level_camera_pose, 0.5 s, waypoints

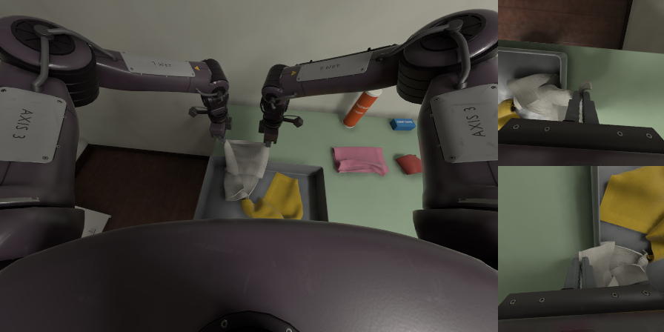R 81 566 403, -1 100 -1, -12 -1 -99, 3. L -108 565 428, 0 100 0, 13 1 99, 5. Base. Head 0 62. Camera 727, 0 89 46, 100 0 0
R520641351499600499488499401003 L473641357500600500513501599005 B500500500 E500500

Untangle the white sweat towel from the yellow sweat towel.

R521643354499600498488498401000 L473643360499600498512502599000
